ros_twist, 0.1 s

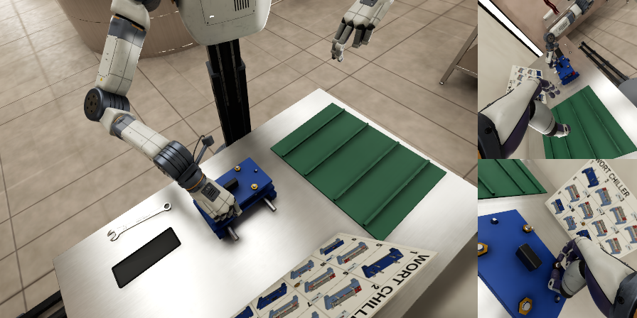R 589 -188 82, 0 0 -100, 78 63 0, 10, tips 18 29 107, 18 63 108, 7 45 63, -9 40 57, -22 42 51. L 388 243 347, 0 0 -100, -37 93 0, 70, tips 15 -5 125, 24 -89 125, 6 -89 125, -10 -40 66, -22 -40 59. Base. Camera 898 -171 745, -57 9 -82, 29 95 -10

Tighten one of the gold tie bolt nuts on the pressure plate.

right_twist: {linear: {x: 0.000, y: 0.000, z: 0.000}, angular: {x: 0.00, y: 0.00, z: 0.00}}
right_gripper: {position: 0.016}
right_thumb: {thumb_x: 0.000, thumb_y: 0.000, thumb_z: 0.000}
right_index: {index_x: 0.000, index_y: 0.000, index_z: 0.000}
right_middle: {middle_x: 0.000, middle_y: 0.010, middle_z: 0.022}
right_ring: {ring_x: 0.001, ring_y: -0.011, ring_z: 0.010}
right_little: {little_x: 0.010, little_y: -0.010, little_z: 0.010}
left_twist: {linear: {x: 0.000, y: 0.000, z: 0.000}, angular: {x: 0.00, y: 0.00, z: 0.00}}
left_gripper: {position: 0.070}
left_thumb: {thumb_x: 0.000, thumb_y: 0.000, thumb_z: 0.000}
left_index: {index_x: 0.000, index_y: 0.000, index_z: 0.000}
left_middle: {middle_x: 0.000, middle_y: 0.000, middle_z: 0.000}
left_ring: {ring_x: 0.000, ring_y: 0.000, ring_z: 0.000}
left_little: {little_x: 0.000, little_y: 0.000, little_z: 0.000}
cmd_vel: {linear: {x: 0.000, y: 0.000}, angular: {z: 0.00}}
